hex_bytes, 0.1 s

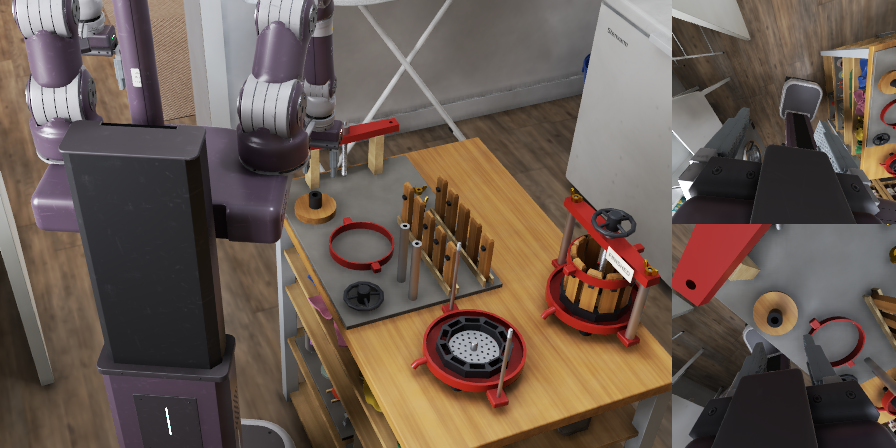R -28 1255 1702, 1 100 0, 98 -1 -21, 54. L -497 1023 1693, 0 100 0, 100 0 -8, 94. Base. Camera 1408, 0 64 77, 100 -1 0

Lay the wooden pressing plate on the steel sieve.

8447BC8EC7FE7FB78A6C8800800800800800800000800800800
